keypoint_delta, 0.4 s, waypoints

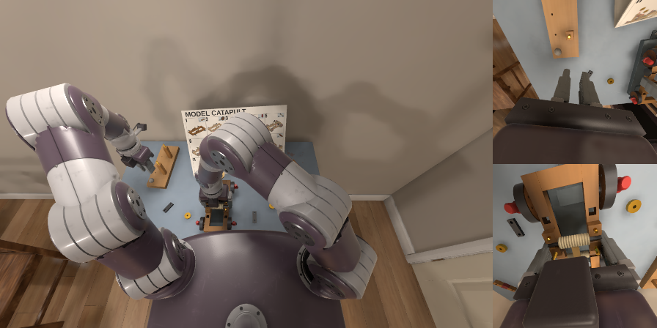R -109 731 283, 1 100 -1, -100 1 1, 86. L -369 636 387, 1 100 0, 94 -1 -33, 21. Base. Head 0 57. Camera 807, 0 84 54, 100 0 0

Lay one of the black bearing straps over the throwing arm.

R493511501489502501509500500 L501500500499500500499499500 B500500500 E502502
